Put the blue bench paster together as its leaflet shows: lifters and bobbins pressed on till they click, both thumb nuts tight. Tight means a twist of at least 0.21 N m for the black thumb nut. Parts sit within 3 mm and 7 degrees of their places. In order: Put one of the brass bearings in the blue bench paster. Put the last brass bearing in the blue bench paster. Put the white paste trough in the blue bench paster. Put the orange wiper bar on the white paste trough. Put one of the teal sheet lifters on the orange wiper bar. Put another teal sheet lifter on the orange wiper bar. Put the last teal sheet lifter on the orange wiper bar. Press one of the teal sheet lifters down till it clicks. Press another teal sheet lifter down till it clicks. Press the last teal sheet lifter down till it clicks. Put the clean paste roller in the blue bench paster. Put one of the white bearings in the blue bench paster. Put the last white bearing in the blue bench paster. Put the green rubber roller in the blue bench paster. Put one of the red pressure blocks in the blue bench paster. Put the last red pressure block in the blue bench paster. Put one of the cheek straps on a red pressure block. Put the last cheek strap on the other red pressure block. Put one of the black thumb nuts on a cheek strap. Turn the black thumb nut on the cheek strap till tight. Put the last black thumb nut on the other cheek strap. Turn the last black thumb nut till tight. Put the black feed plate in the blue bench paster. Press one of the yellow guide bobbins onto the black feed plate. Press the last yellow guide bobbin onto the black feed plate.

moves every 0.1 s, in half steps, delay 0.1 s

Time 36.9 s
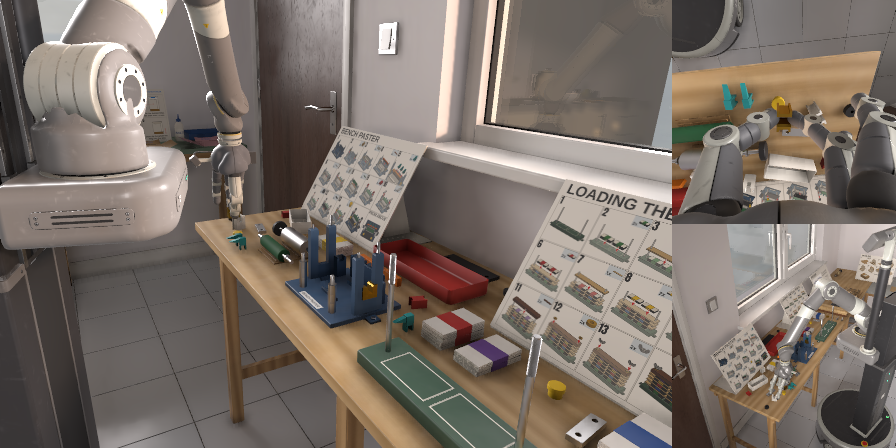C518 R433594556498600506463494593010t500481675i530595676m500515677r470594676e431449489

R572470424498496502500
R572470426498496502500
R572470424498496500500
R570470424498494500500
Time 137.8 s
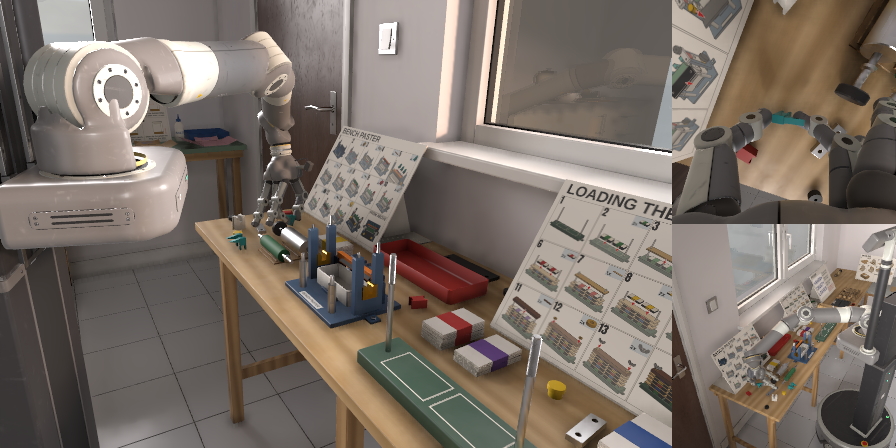C518 R467608583515598485442496419026t500472675i530616664m500522676r470613667e461504502

Rt500499501i500510492m500503502r500512490
R500498500t500502500i500508493m500499500r500510492
R500490500t500503500i500502498m500497500r500500499
R500482500t500500501i500505495m500503501r500505496
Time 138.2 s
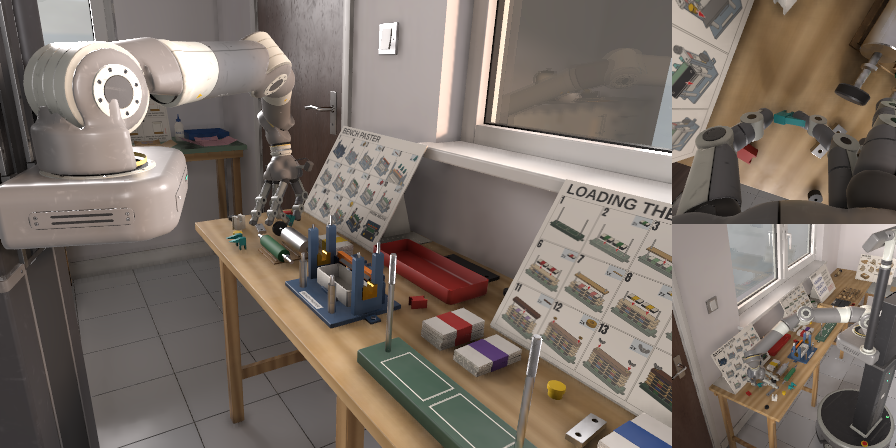C518 R467608583514598485442496419025t500474675i530620661m500521677r470620661e461504502

R500474498
R500470498t500498501i500506495m500505501
R500474500t500499500r500502498
R500482500m500501500
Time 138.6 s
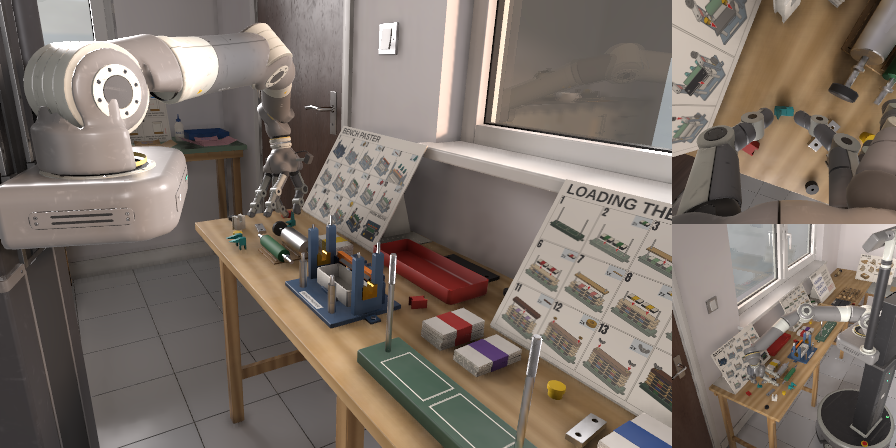C518 R467602583515598485442496419028t500473676i530624657m500525678r470625657e462500502

hold
Rr500503498
hold
Rr500502498
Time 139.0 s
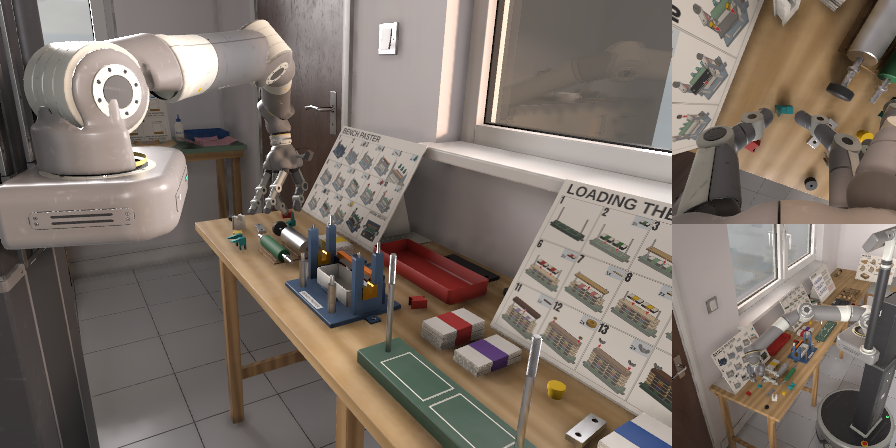C518 R467601583514598485442496419029t500473676i530625657m500525678r470623658e461498501

R500500500
R503508505497504497500
R506514510495508495500
R504518509497506495500
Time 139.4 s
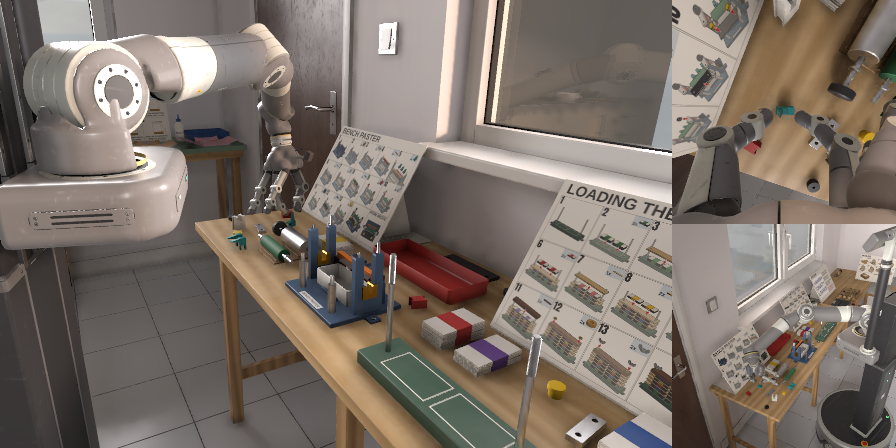C518 R468602584515597483440495420029t500473676i530625657m500525678r470625657e460500502

R501520504t500504500m500496500
R500518500t500502499i500499501m500496499r500499501
R500514500t500505499i500494505m500493498r500494505
R500508500t500505500i500501500m500495500r500500499
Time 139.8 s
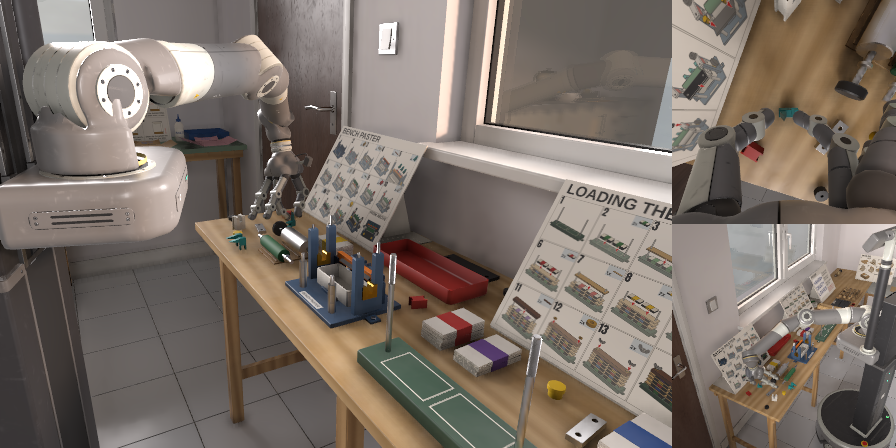C518 R468606585516597482438496421022t500475675i530623658m500521677r470623658e456506505

R500502500500502500500t500504501m500497501r500501499
Rt500503501m500498502
R502502500500500500500t500504500i500501499m500496500
Rt500505500m500495500
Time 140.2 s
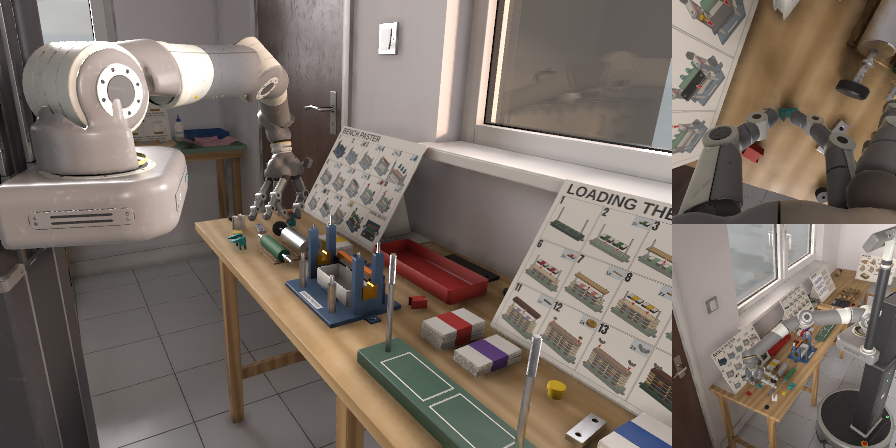C518 R468606585516597481438496422016t500479676i530625657m500518678r470625657e456506505

R500502498t500505500m500495500
Rt500505500m500495500
Rt500499500m500495500
Rt500499500m500495500
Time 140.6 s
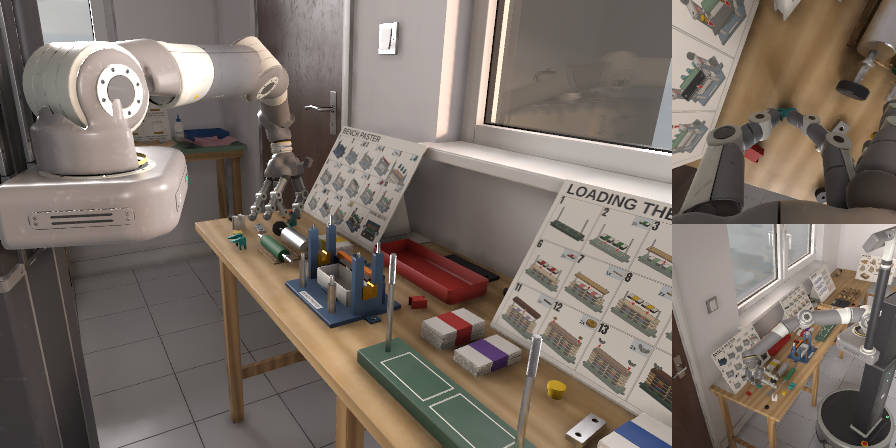C518 R468606585516597482438496422007t500483676i530625657m500514678r470624657e456506505

Rm500495500
R500492500m500495500
R500482500t500504498i500499501m500497498r500499501
R500478500t500508497i500494505m500493496r500493506
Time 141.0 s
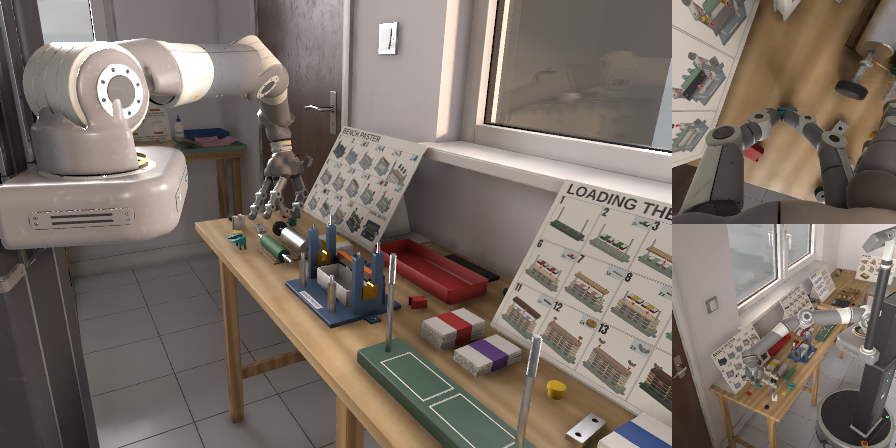C518 R468605585516597482438496422003t500482676i530625657m500508678r470624657e456505505

R500480498t500509497i500493506m500493496
R500488500t500506499i500492506m500496499r500492506
R500494500t500502500i500492506m500499500r500492506
Rt500501500i500492506r500492506
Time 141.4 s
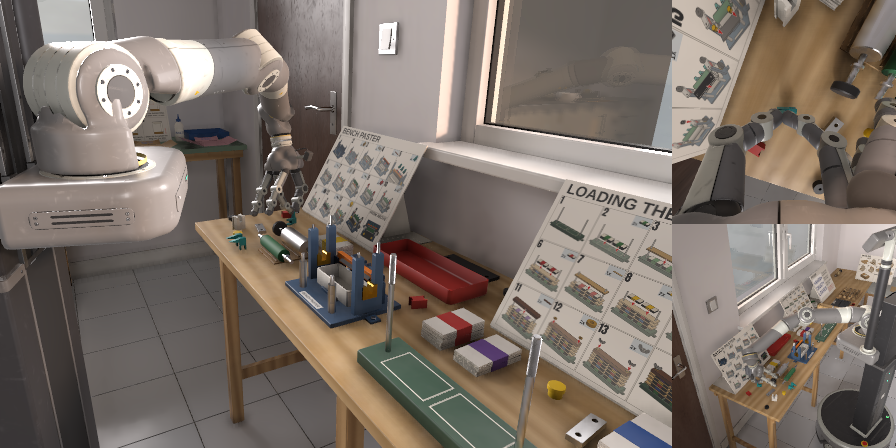C518 R468602585516597482438496422000t500487675i530617663m500507677r470617664e456502504

Ri500494505m500498499r500493505
Ri500496503m500497499
Rr500499501
Ri500500499
hold
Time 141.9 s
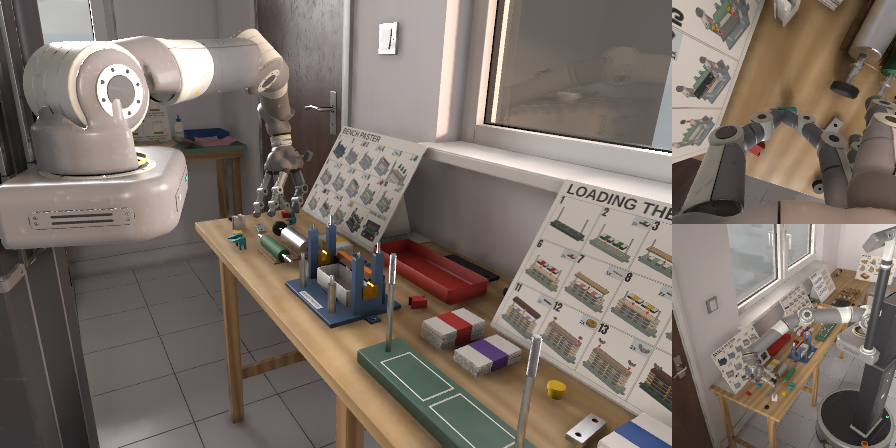C518 R468602585516597482438496422000t500486675i530610669m500507677r470609669e456502504

R500496500i500501499r500501499
R500482500r500502498
R500470498500502500500
R500470498500514500500r500500499
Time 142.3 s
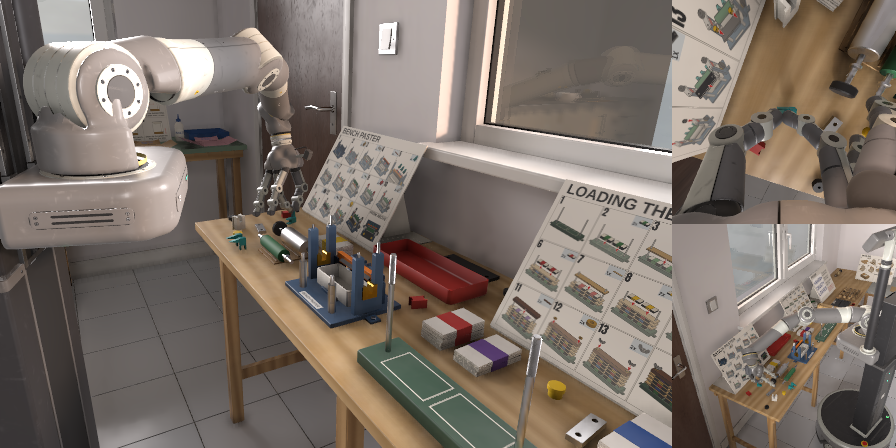C518 R468600585516597482438496422000t500486675i530610667m500507677r470610668e456501504

R500478498500528500500
R501486496498536502500
R503492495498536502500i500499501m500497499r500499501
R503496497500536500500t500503499i500497502m500496498r500498502
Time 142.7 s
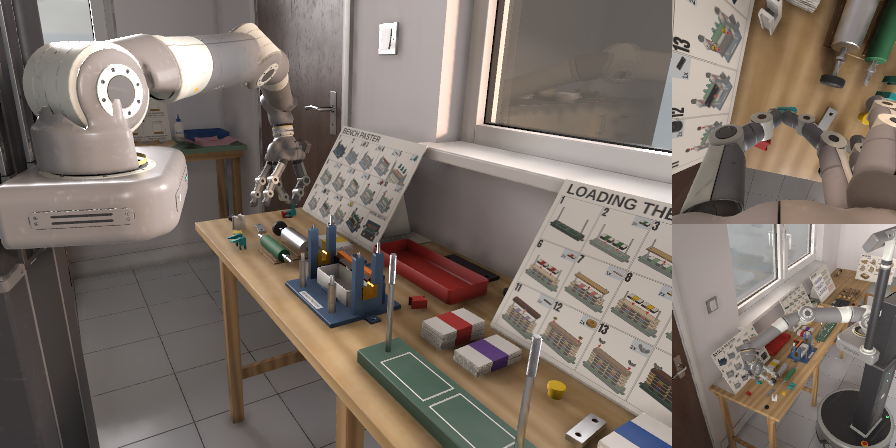C518 R468595584511597478422495437000t500486675i530610668m500507677r470610667e455501505

R501496496500536500500i500495503m500495498r500496503
R501496496498534502500t500504499i500493504m500494498r500493504
R501498496498534502500i500492505m500493497r500492505e500522500
R501498496500536500500t500504498i500492504r500492505
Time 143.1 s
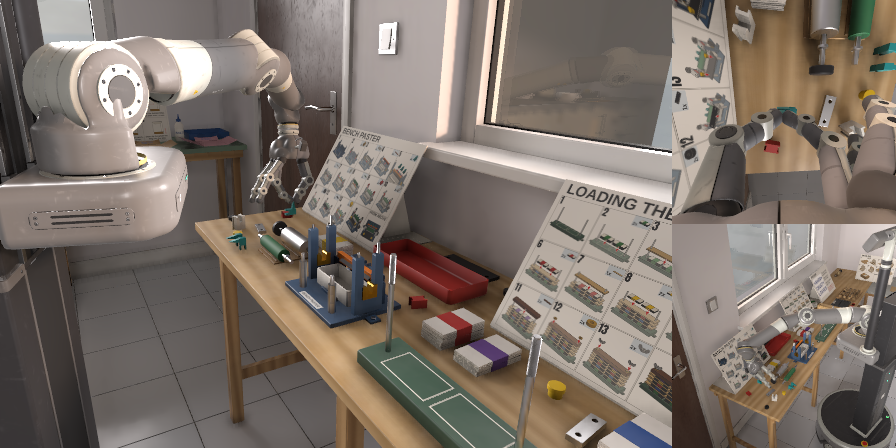C518 R468594584504597475408494461000t500486676i530605671m500506677r470605671e455505505

R505498495500536500500t500505498i500493504r500492504
R503498495500534502500i500494503r500495502
R501500496500534502500r500497501
R501498496498534500500r500498501
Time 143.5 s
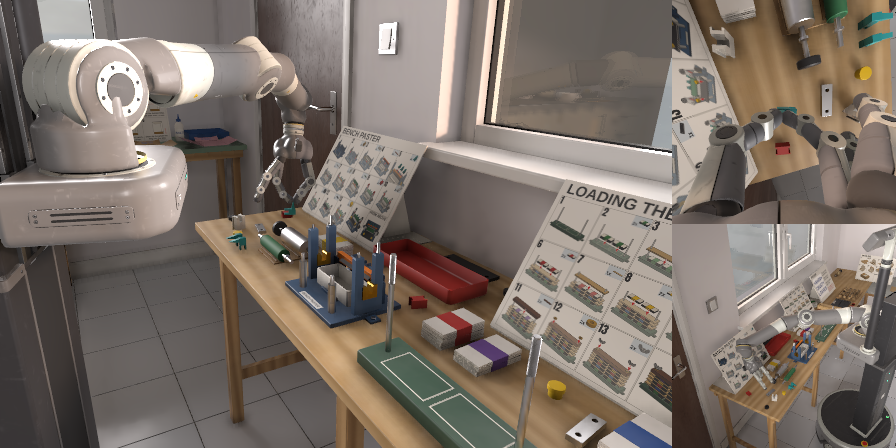C518 R469594583498597475401494484000t500487675i530597675m500506677r470597675e456506505

R501498494498536500500
R503500495500536502500
R505500495500534502500
R501500496500534500500
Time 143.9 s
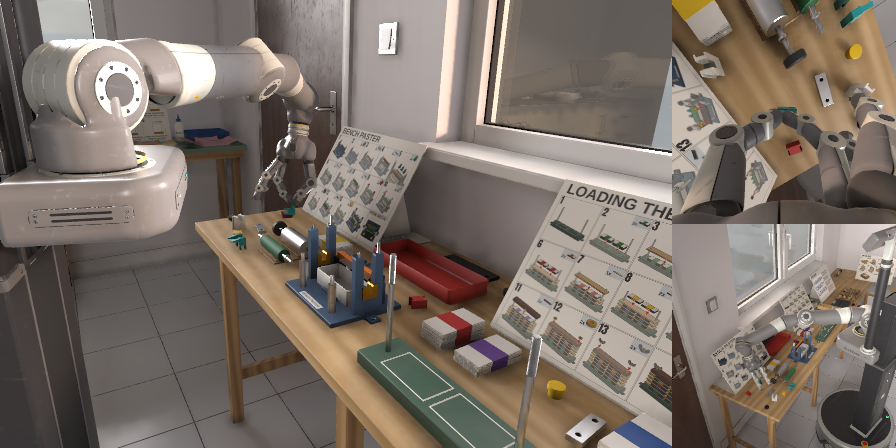C518 R469594582490596475401493512000t500487675i530596676m500506677r470595676e458506504

R499500496500536500500
R503498495500536502500
R503498495500534502500
R501500496500534500500
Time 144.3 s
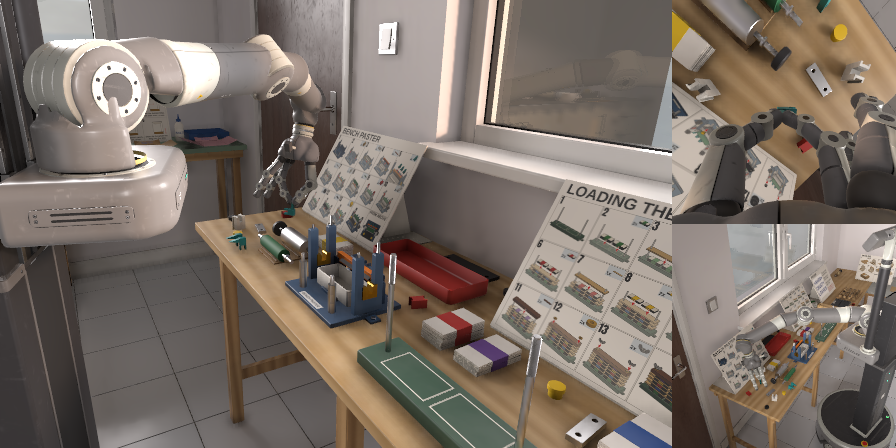C518 R469594581484596478408493539000t500487675i530596676m500506677r470595676e463505501

R499500494500536502500e533492479
R501502494500536502500
R503502495500534500500
R501500494500534502500
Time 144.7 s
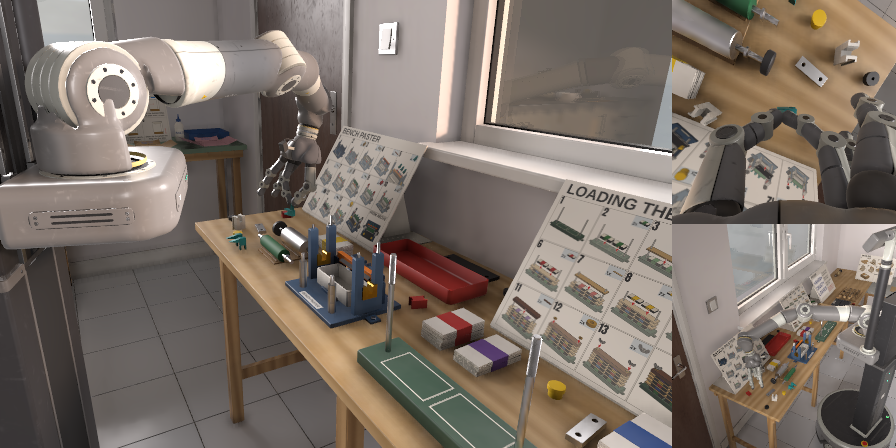C518 R469594580478596484425493565000t500487675i530596676m500506677r470595676e471502496

R501500494502534502500
R501504494500536502500
R501504494500536500500
R499506496500534500500e531494472
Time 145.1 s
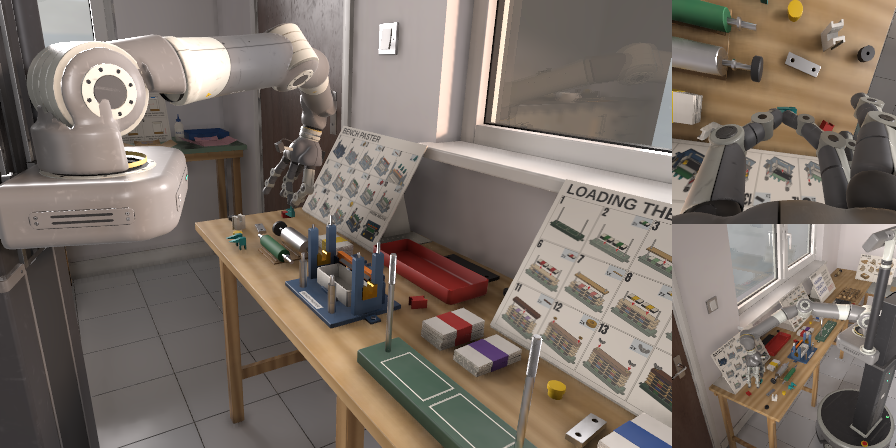C518 R470595579474596489442493581000t500487675i530596676m500506677r470595676e475500493

R501508494500534502500
R503524497500528502500
R500536498502518500500
R500540498502508500500
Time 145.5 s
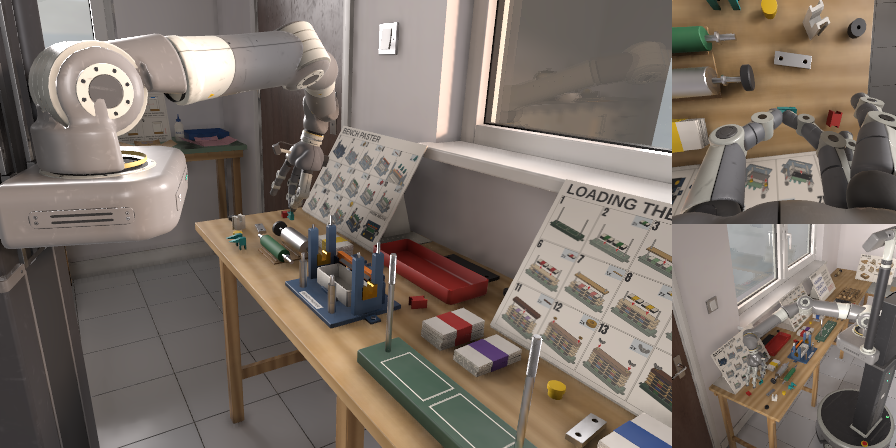C518 R470599579472596496466493594000t500487675i530596676m500506677r470595676e482501488

R500536498
R500528500500500500500t500503499i500501499m500496498r500502499
R500522500t500502499i500506497m500497499r500506497
Ri500507496r500508496
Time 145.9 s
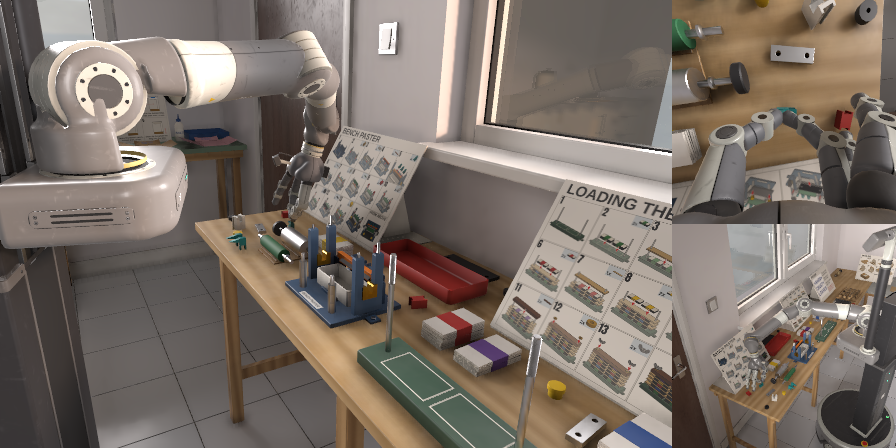C518 R470604578471596498468493595000t500487675i530595676m500506676r470595676e482503488

Rt500503499m500493498r500506497
Rt500505499i500501499m500490496r500501499
Ri500497501r500497501
Rt500504499i500497502m500492497
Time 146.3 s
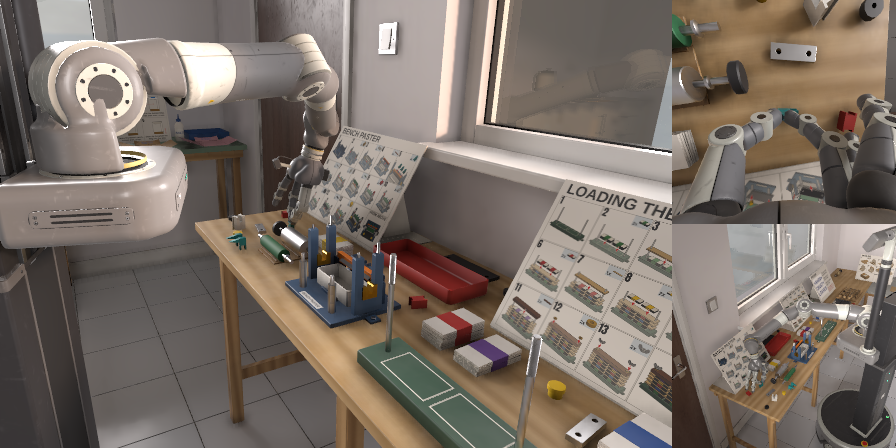C518 R470606578471596497468493594000t500486676i530602673m500509678r470602673e481505488

Rt500501499i500501500m500498499r500501500
Rt500499500m500501500r500503499
Rt500498500i500502499m500502500
Rt500496500m500503500
Rt500495500m500504500
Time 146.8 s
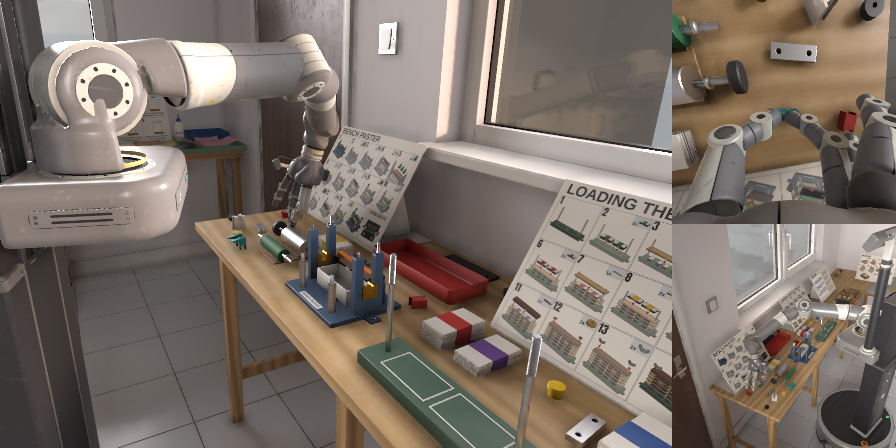C518 R470607578471596497468493594003t500484676i530601673m500511678r470602673e481505488

Rt500490500i500511493m500512501r500511493
Rt500494500i500516490m500514501r500516490
R500498500i500516490m500514501r500516489
R500482500i500512491m500510500r500512491
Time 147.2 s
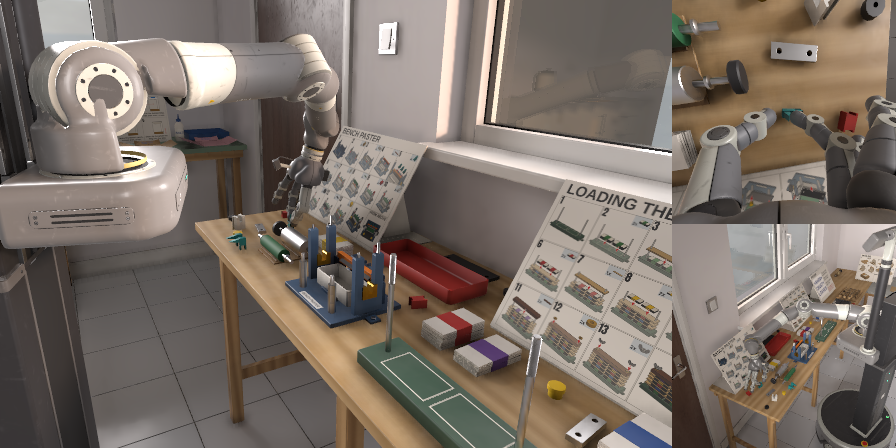C518 R470607578471596497468493594021t500477676i530613666m500521678r470614665e481505488

R498464498500502500500i500508494m500503500r500507494
R497454493500506502500i500504496m500497500r500505496
R496454489499512504500t500501500i500505495m500497500r500503497
R496468483501522506500m500496500
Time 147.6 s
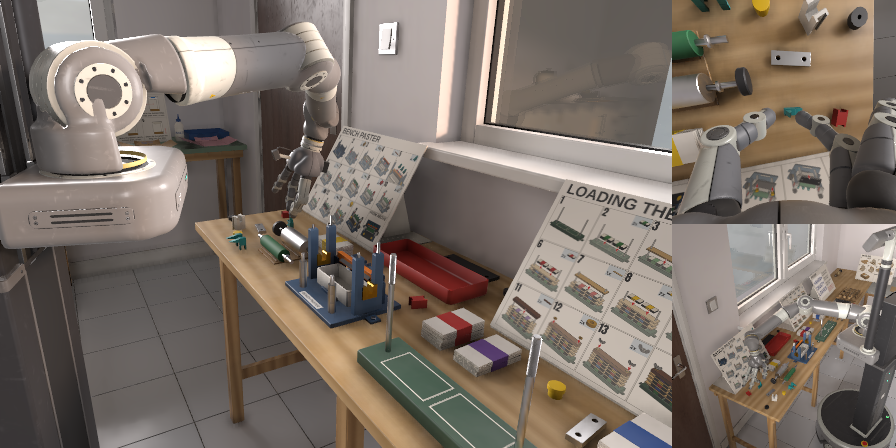C518 R469598577470595499473493596025t500476676i530620661m500524678r470625657e484498485

R492484474502530509500t500502500m500498500e544482448
R491496469502534511500t500504499i500503498m500494498r500499500
R490496471501534513500t500501500i500505495m500499500r500503497
R490498471501534513500t500503499i500504497m500495499r500503497
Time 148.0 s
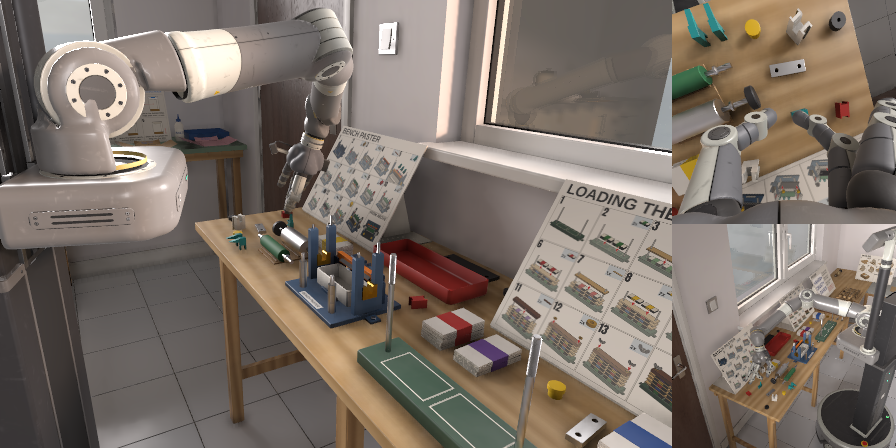C518 R467596572465593507495491599019t500479675i530620661m500521677r470619662e491495477

R490500471502534511500t500498500i500504497m500500501r500506495
R492500474502534511500r500505496
R491500475502534511500t500498501
R493500478504534511500r500503497
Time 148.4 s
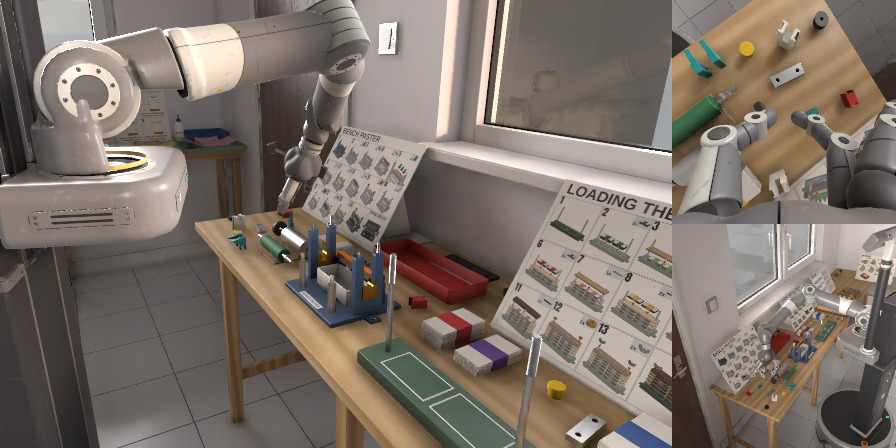C518 R465595567461590518522490597019t500478675i530624657m500520678r470623659e498492466

R496500483504534511500
R497500487504534511500r500501499
R498500491506534510500e517494463
R499500496506534510500e514494466
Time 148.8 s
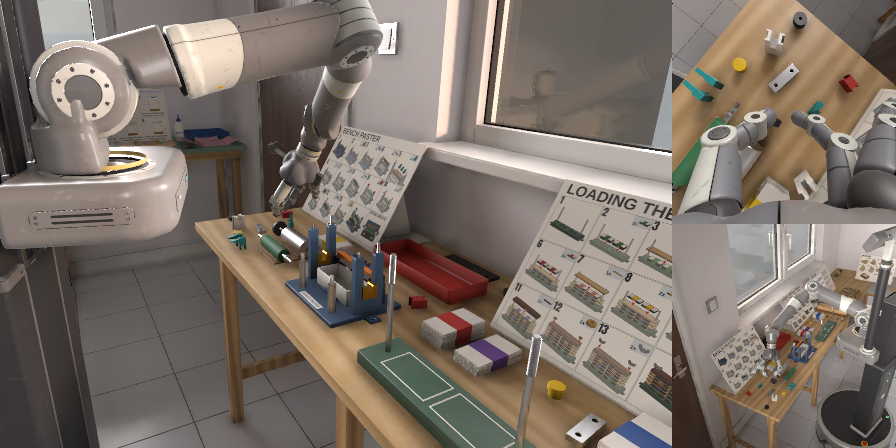C518 R464596563461587531548490587020t500477676i530623658m500520678r470625657e502489457

R500500500506534508500
R501502504506534508500
R503502507506534508500
R506500512509534506500
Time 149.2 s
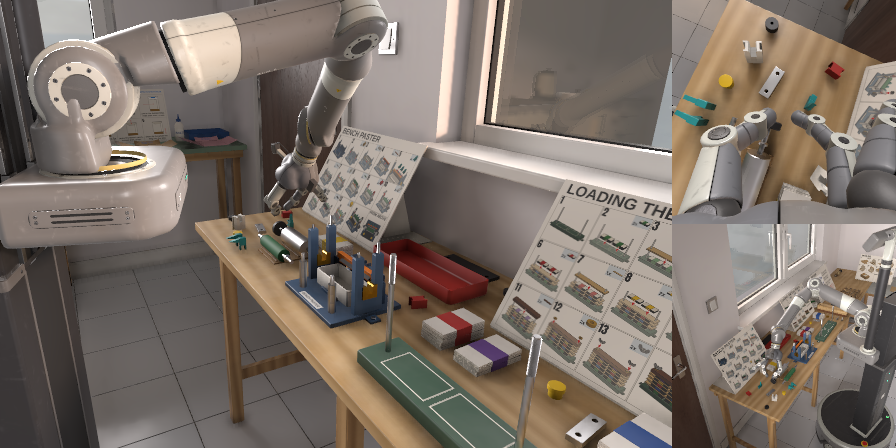C518 R464596564466583545570490571019t500477676i530623658m500520678r470625657e504485452

R505500515509536506500
R506500520509536506500
R507502522509534504500
R507502522507534504500
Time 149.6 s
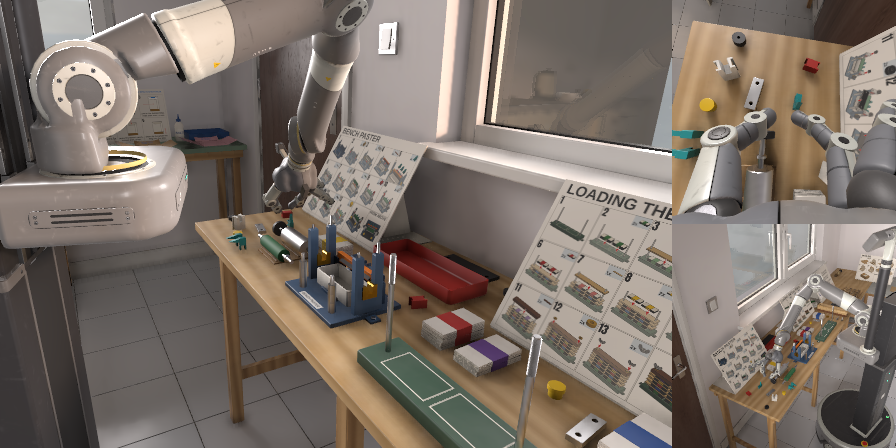C518 R466596568476578558587490548019t500477676i530623658m500520678r470625657e498476456

R507500522507534506500
R507500522509534504500
R510502521509534504500
R506506518506526501500
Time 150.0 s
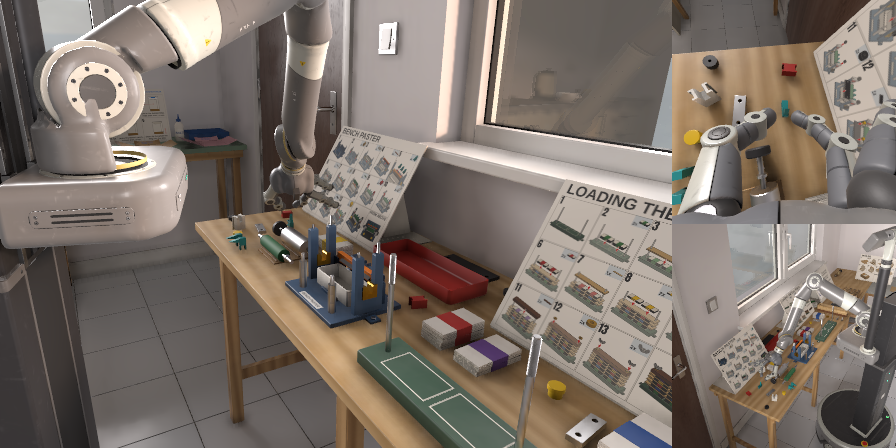C518 R468596574489573568597492524019t500477676i530623658m500520678r470625657e484465469

R504510509504516501500
R503508505
R502506500500502498500
hold
